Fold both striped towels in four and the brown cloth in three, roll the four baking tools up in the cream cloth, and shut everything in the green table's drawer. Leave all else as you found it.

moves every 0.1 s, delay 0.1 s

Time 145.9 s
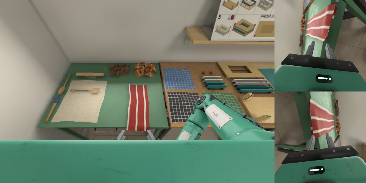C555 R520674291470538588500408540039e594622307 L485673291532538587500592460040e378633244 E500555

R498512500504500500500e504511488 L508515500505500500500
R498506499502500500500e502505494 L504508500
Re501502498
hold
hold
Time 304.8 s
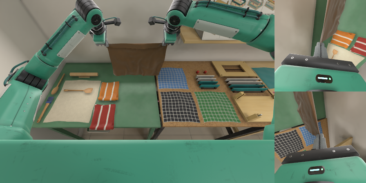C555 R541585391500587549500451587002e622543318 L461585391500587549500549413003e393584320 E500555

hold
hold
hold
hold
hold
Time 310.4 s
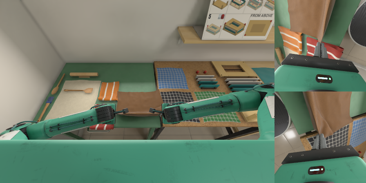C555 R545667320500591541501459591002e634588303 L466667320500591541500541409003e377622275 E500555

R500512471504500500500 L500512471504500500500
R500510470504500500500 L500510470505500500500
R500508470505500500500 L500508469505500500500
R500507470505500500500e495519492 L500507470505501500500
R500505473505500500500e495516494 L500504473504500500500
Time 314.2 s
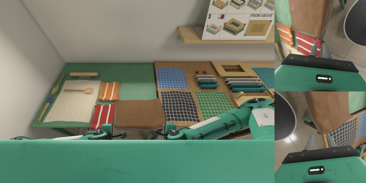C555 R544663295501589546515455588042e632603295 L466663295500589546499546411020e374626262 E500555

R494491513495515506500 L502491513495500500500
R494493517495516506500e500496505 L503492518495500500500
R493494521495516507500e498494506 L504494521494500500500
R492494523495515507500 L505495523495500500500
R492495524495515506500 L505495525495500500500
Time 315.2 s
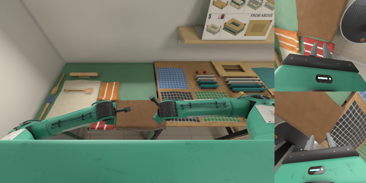C555 R537658316501596527567479571042e629602299 L470658316500596528499528404020e382625278 E500555

R491502521496517503500 L503502520495500500500
R491503522495517502500 L504503520494500500500
R490504522495516502500e485504511 L504504520494499500500
R490506523495516502500 L504506520495500500500
R490507523495516502500 L503507520495500500500
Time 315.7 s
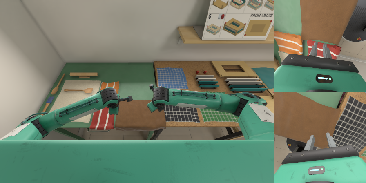C555 R532659328503598517586489549042e622605303 L472659327500598517500517402020e387624285 E500555

R490509523495516502500 L503508520495500500500
R490510523496517502500 L504510520495500499500
R490512523496517503500 L504512521495500500500
R490512523495516503500 L504512520495500500500
R491512521496514502500 L503512517496500500500
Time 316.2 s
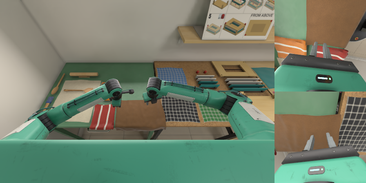C555 R527665341503600507598496521042e614609307 L474665339500600507499507400020e393624291 E500555

R492510518497512501500 L503510515496500500500
R494507513498509501500 L502507511497500500500
R496505509498507501500 L502505508
R497503504 L501503503
R499500501 L500500500500500500500
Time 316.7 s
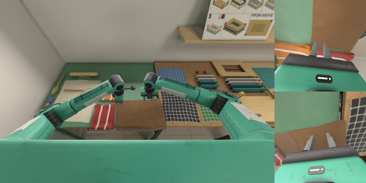C555 R523670350501600499600499500042e606612308 L475670346500600501499501400020e398624295 E500555

hold
hold
R500502499
R499504500
R499507500
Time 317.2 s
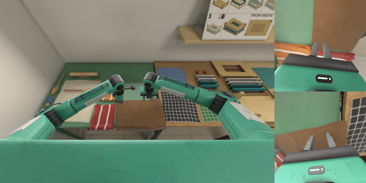C555 R522670350501600500600499500042e606612309 L475670346500600500499500400020e398624295 E500555

R499509500
R498512499e497502500
R498513499501500501500
R498512500
R498511500
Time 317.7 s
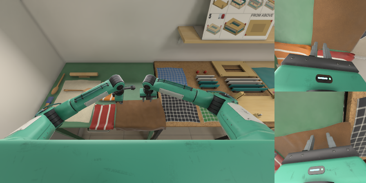C555 R522676350500600500600500500042e605614308 L475670346500600500499500400020e398624295 E500555

R498507500
R499505500
hold
hold
hold
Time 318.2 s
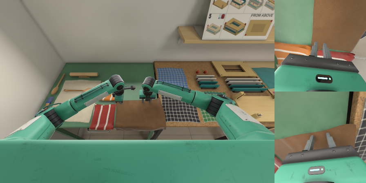C555 R521680351500600500600500500042e603615307 L475670346500600500499500400020e398624295 E500555

R500500499
R500501499
R500502499
R500502499
R500503499
R500503499
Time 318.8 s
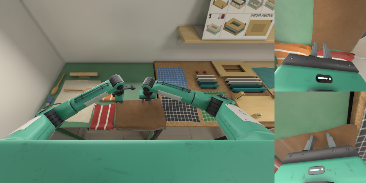C555 R521681351500600501600500500042e603616307 L475670346500600500499500400020e398624295 E500555

hold
hold
R500502499
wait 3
R501502499500501500497
hold
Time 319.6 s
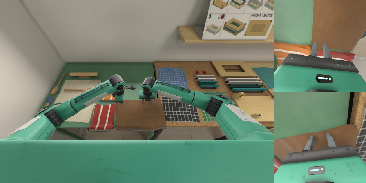C555 R521681351500600501600500500042e603616307 L475670347500600501499501400020e398624295 E500555

R500502499500500500497
hold
R500502498500500500497
hold
R501502499499500500497
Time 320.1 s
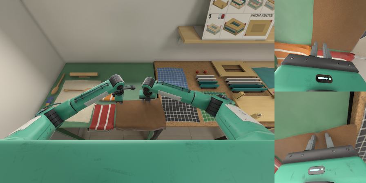C555 R521681351500600501600500500034e603616307 L475670347500600501499501400020e398624295 E500555

hold
R501502499500500500497
hold
R501502498500500500497
hold
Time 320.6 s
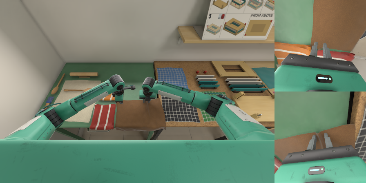C555 R521681351500600501600500500028e603616307 L475670347500600501499501400020e398624295 E500555

R500502499500500500497
hold
R501502498500500500497
hold
R500502499500500500497
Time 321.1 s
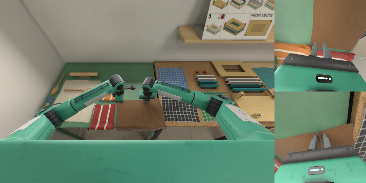C555 R521681351500600501600500500020e603616307 L475670347500600501499501400020e398624295 E500555

hold
R501502498499500500497
hold
R501502499500500500497
hold
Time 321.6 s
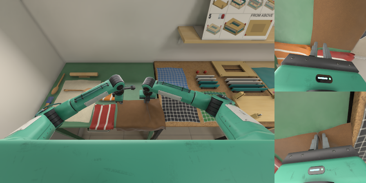C555 R521681351500600500600500500015e603616307 L475670347500600501499500400020e398624295 E500555

R500502499500500500497
hold
R500502499500500500497
hold
R501502498500500500497
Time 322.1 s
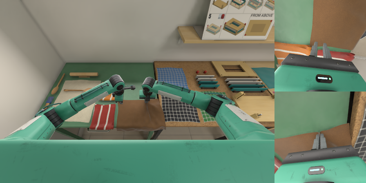C555 R521681351500600501600500500003e603616307 L475670347500600501499501400020e398624295 E500555

hold
hold
R501502499500500500507
hold
hold
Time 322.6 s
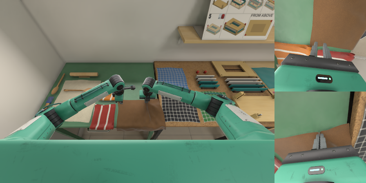C555 R521681351499600501600501500002e603616307 L475670347500600501499501400020e398624295 E500555

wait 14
L501502500
L502504501
L503507501
L503509501
L504511502
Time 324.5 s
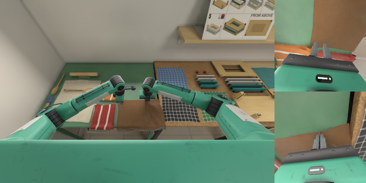C555 R521681351499600501600501500002e603616307 L476673347500600500499500400020e399625295 E500555

L505512503
L505512503
L504511502
L503508501500499500500
L502505501
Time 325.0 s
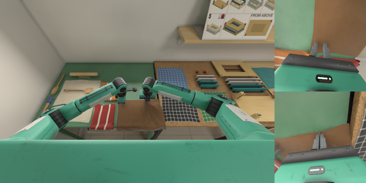C555 R521681351499600501600501500002e603616307 L478679349500600500499500400020e402627295 E500555

hold
hold
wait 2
L500501499
L500502499
L500502499
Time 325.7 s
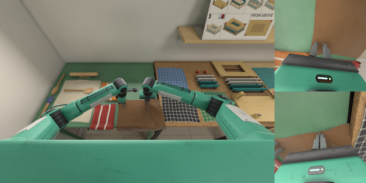C555 R521681351499600501600501500002e603616307 L478680349500600500500500400020e402627295 E500555

L501501500
L501502500
hold
L500502499
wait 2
R501502500 L500502501
R501502504 L500502504
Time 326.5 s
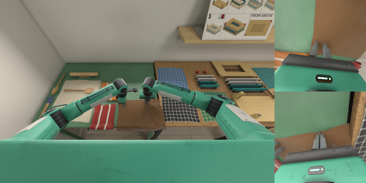C555 R521681351499600501600501500002e603616307 L478681350500600501500501400019e403627295 E500555

R502502509 L501501509
R502501514 L501501514
R502501518 L501501518
R502501522 L501501521
R502501524 L502501524
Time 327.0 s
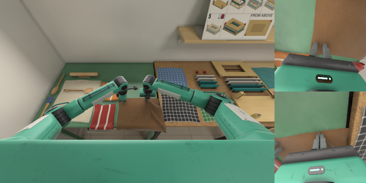C555 R521681358500600500600500500002e600615310 L479681356500600500500500400019e406626299 E500555

R503501524 L502501524
R503501523 L501501522
R502501520 L501501520
R502501516 L501501516
R502501512 L501501511
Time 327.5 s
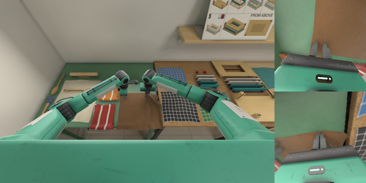C555 R522681369500600500600500500002e596613313 L480681368500600500500500400019e412623305 E500555

R501501508 L500501506
hold
hold
L500501500
hold
L500496499500500500531
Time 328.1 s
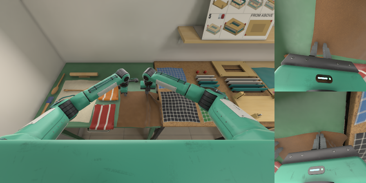C555 R523681372500600501600500500002e595612314 L480681370500600500500500400019e413623305 E500555

L499491497
L499485496499498500500
L499479493499495500500
L501477489500492500500
L503481484500488500500
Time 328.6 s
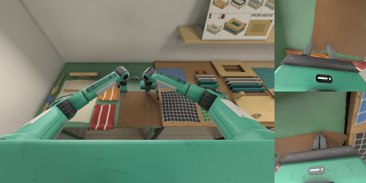C555 R523681372500600501600500500002e595612313 L480672367500600500507500400050e411622305 E500555

L505485481500484500500
L507488479500483500500
L509489476500483500500
L511490474499483500500
L512491473499483500500
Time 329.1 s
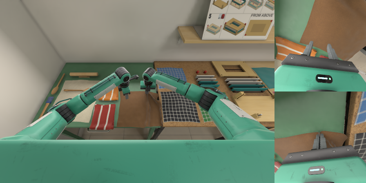C555 R523681372500600501600500500002e595612313 L483666357500600500533500406050e410625301 E500555

L514492472500483500500
L514494472500483501500e506508493
L514496472500483501500e501500500
L514497474500484500500e498496504
L514497475499484500500e499497504
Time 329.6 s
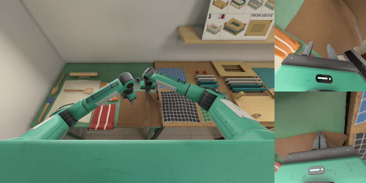C555 R523681372500600501600500500002e595612314 L491664343500600501561500421050e412630297 E500555

L515498475499483500500e503499503
L515499476500483500500e504500502
L516500476500483500500e505500503
L517500477500483500500e507499504
L518501478500483500500e508498506
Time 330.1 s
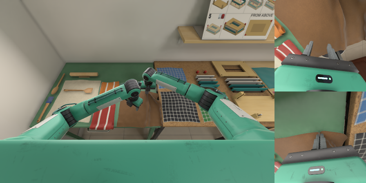C555 R523681372500600501600500500002e595612314 L499663331500600500583500444050e413629299 E500555

L519501478500483500500e509495509
L520502477499483500500e512499506
L521503477499483500500e516504501
L522504478500484500500e516503502
L522505478500484500500e518505500
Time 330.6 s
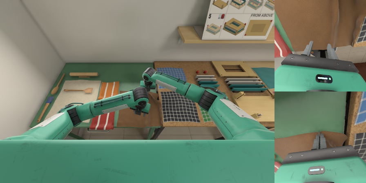C555 R523681372500600501600500500002e595612314 L509665319500600500596500472050e419629301 E500555

L521505480500485500500e519510494
L519505482500486500500e519512490
L515504486500489500500e515510491
L512504489500492500500e512508493
L507503493500495500500e507505496
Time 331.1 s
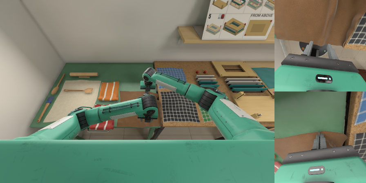C555 R523681372499600501600501500002e595612314 L519668310500600500600500496050e429634298 E500555

L503500496
hold
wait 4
L499500500
hold
hold
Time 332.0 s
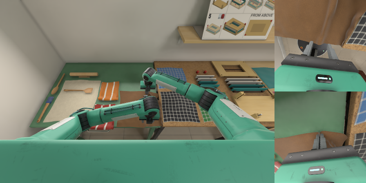C555 R523681372499600501600501500002e595612314 L520668309500600500600500499050e431635297 E500555

hold
L501501499500500500494
L503503499
L504505499
L505506499
L506509498
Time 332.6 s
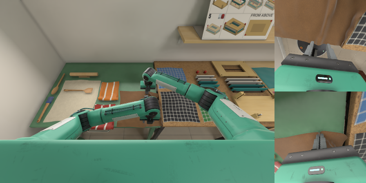C555 R523681372499600501600501500002e595612314 L521669309500600500600500499044e432635297 E500555

L506511498
L504512499501499499500
L501513499
L500512499
L500510499
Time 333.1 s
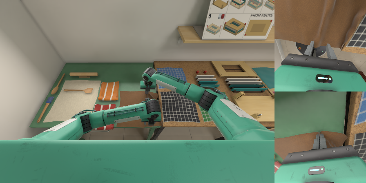C555 R523681372499600501600501500002e595612314 L524676309501600500600499500044e433637295 E500555

L500507499
L500505499
hold
L499500500
hold
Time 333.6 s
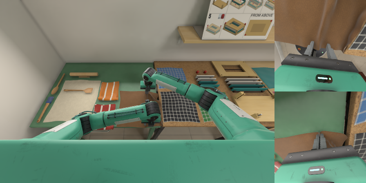C555 R523681372499600501600501500002e595612314 L524679308501600500600499500044e433638294 E500555

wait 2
L500501499
L500502499
L500502499
L500502500
L500502500
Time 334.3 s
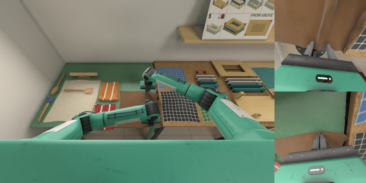C555 R523681372499600501600501500002e595612314 L524680309501600500600499500044e433638294 E500555

L499502499
L499502499
L499503499
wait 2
L499502499500500500497
hold
L498502499500500500497
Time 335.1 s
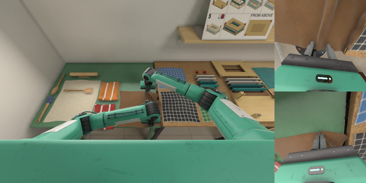C555 R523681372499600501600501500002e595612314 L524681309501600500600499500042e433638293 E500555

hold
L497502499500500500497
hold
L497502500500500500497
L497502500
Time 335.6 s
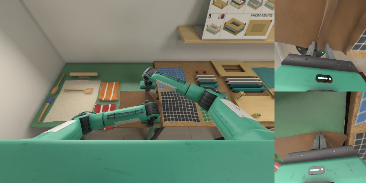C555 R523681372499600501600501500002e595612314 L523681309501600500600499500036e432638293 E500555

L497502500500500500497
L497502499
L497503499500500500497
L497502499
L497502500500500501497
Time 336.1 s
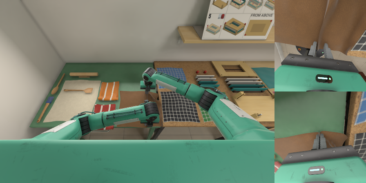C555 R523681372499600501600501500002e595612314 L522681309501600500600499500026e431638293 E500555

L497502500
L497502500500500500497
hold
L497503499500500500497
L497502499
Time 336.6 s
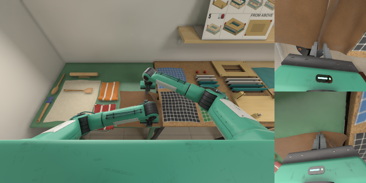C555 R523681372499600501600501500002e595612314 L522681309501600500600499500021e430638293 E500555

L496502499500500500497
hold
L497502499500500501497
hold
L497502499500500500497
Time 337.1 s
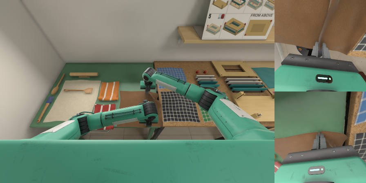C555 R523681372499600501600501500002e595612314 L521681309500600500600500500013e430638293 E500555

hold
L497502500500500500497
L497502500
L497502500500500500497
L497502499
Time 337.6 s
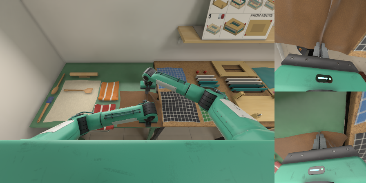C555 R523681372499600501600501500002e595612314 L520681309501600500600499499006e429638293 E500555

hold
hold
hold
R499498499499500499505 L498499499
R499494499 L498496499500499501500
R498489500 L498490499
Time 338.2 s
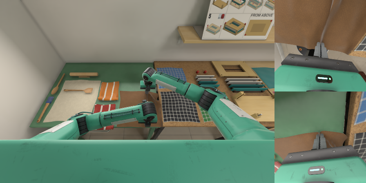C555 R522680372500600500600500500002e594612314 L519680308500600500600500500003e428638293 E500555

R497485500 L498485499
R495482499500501499500 L497482498
R493480499500501498500 L496480498
R491479500500500496500 L494480499500500497500
R490480500500500495500 L493481499500500495500
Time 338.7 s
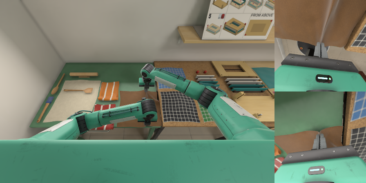C555 R520672372502600500600498499002e594610316 L518672308501600500600499500003e428637294 E500555

R488481500500500494500 L491482498500500494500
R487483499500500494500 L489483499500500495500
R488485500500500495500 L489486499500500495500
R490488499500500496500 L491488499500500496500
R492491499500500497500 L493491498500500497500
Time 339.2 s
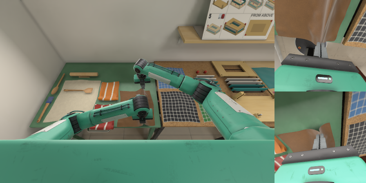C555 R514664373512599500599488499002e586606321 L513664308511599500599489500003e420636293 E500555

R494493500500500498500 L495494499500500498500
L497497499
R499498499
hold
hold
hold
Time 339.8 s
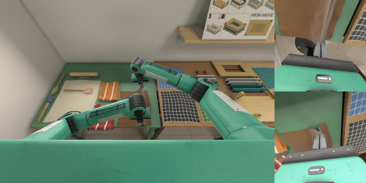C555 R512661373514599499599486499002e583604322 L511662308513599500599487500003e417635292 E500555

hold
B500504500
B500516500
B500532500
B500546500
B500552500
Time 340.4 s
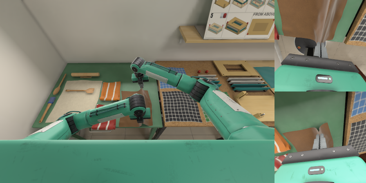C555 R511662373513599499599487499002e580604322 L510662308512599500599488500003e414635292 E500555

B500551500
B500541500
B500527500
hold
hold
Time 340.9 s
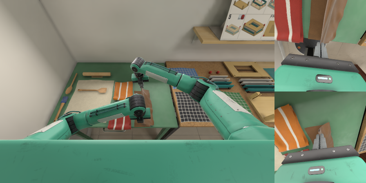C555 R513661373515599499599485499002e585604322 L512662308514599500599486500003e419635292 E500555

hold
hold
hold
hold
hold
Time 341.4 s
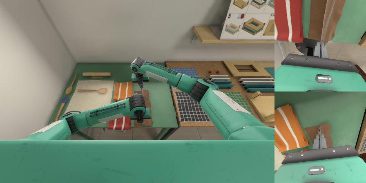C555 R512662373514599499599486499002e583604322 L511662308513599500599487500003e417635292 E500555

hold
hold
hold
R498500499500500498500 L498501499500500498500
R496502499500500496500 L496502499500500496500
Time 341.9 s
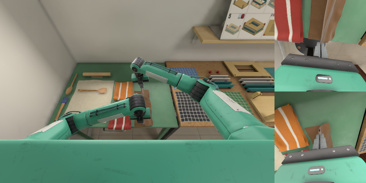C555 R512662373514599499599486499002e583604322 L511662308513599500599487500003e417635292 E500555

R493504499500500494500 L493504499500500493500
R491506499501500491500 L492506498500500491500
R489508499501500489500 L490508498500500489500
R488510499501499488500 L489510499500500487500
R489511499500499486500 L490512499500500485500
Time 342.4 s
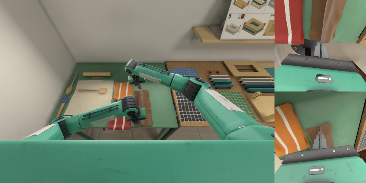C555 R508665373529596499596471499002e569604324 L507665308528596500596472500003e403636283 E500555

R490512499500500486500 L491512499500500485500
R492513499501500486500 L492512499500500485500
R493513499501500486500 L493513499500500486500
R495512499500500487500 L495512500500500487500
R496510499500499489500 L497510500500500489500
